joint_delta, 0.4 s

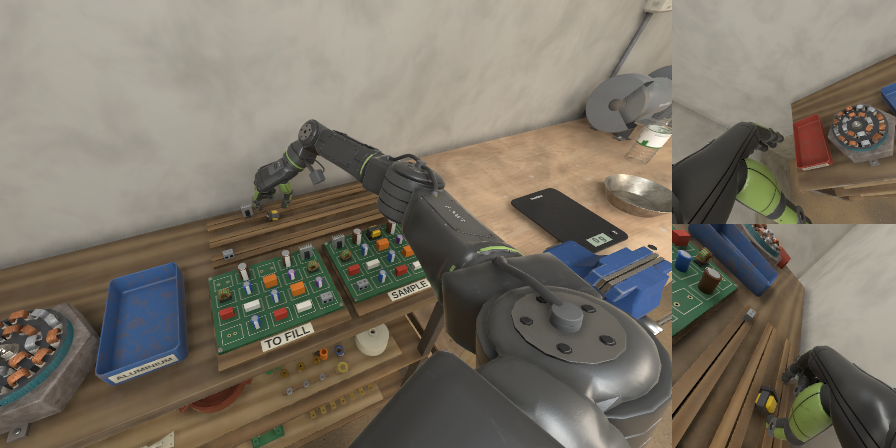R joints 71 38 -64 37 110 -66 -82, 649 -328 42, 19 3 -98, 41 91 11, 31, tips 15 15 124, 15 78 126, 6 43 74, -9 40 66, -21 39 60. L joints -10 119 26 104 105 -63 28, 462 371 329, 0 0 -100, -100 0 0, 96, tips 15 12 123, 21 -106 124, 4 -106 125, -13 -107 122, -28 -104 102. Torso joints 433. Base. Head -42 43. Camera 85 -55 545, 54 -48 -69, -66 -75 0

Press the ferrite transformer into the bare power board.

R480480516456508502444499t500500500i500500500m500500500r500500500l500500500 B500500500
